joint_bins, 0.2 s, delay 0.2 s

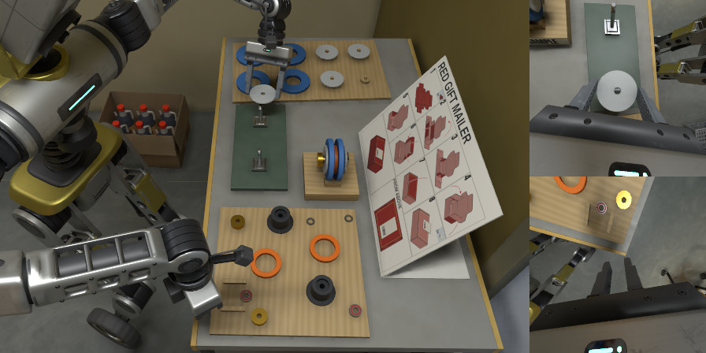R joints 115 39 -118 93 -71 78 -8, 478 -202 142, 0 0 -100, 82 -57 0, 23. L joints 108 100 -110 113 -64 77 -70, 325 362 110, 10 -52 -85, -98 -18 0, 69. Torso joints 415. Base. Camera 708 -418 909, -26 54 -80, 90 44 0

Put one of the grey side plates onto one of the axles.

128 128 128 128 128 128 128 54 125 127 126 129 127 123 128 141 128 128 128 128
